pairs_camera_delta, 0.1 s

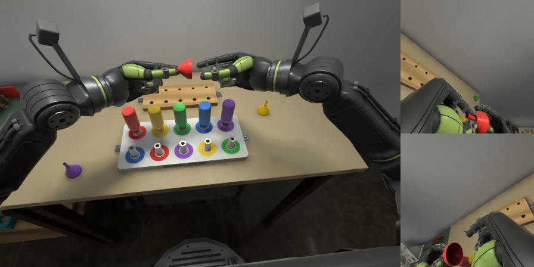R 9 -138 416, -99 15 -3, -11 -57 82, 40, tips 15 9 124, 15 84 125, 6 43 74, -10 40 66, -21 39 60. L -59 -133 408, 99 -10 10, 14 53 -84, 0, tips 15 -35 124, 16 -54 126, 6 -44 70, -10 -40 62, -21 -40 57. Base. Camera 486, 0 -60 -80

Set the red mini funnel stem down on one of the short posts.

R: position x=+0 y=-1 z=-4 rotation rx=-2.6 ry=-1.9 rz=+3.3 thumb thumb_x=+0 thumb_y=+0 thumb_z=+0 index index_x=+0 index_y=+0 index_z=+0 middle middle_x=+0 middle_y=+0 middle_z=+0 ring ring_x=+0 ring_y=+0 ring_z=+0 little little_x=+0 little_y=+0 little_z=+0 | L: position x=+0 y=+0 z=+0 rotation rx=+0.0 ry=-0.1 rz=+0.1 grip=+1 thumb thumb_x=+0 thumb_y=-3 thumb_z=-1 index index_x=+0 index_y=+3 index_z=-1 middle middle_x=+0 middle_y=+1 middle_z=-1 ring ring_x=+0 ring_y=+0 ring_z=-1 little little_x=+1 little_y=+0 little_z=+0 | base forward=+0 left=+0 turn_left=+0.0
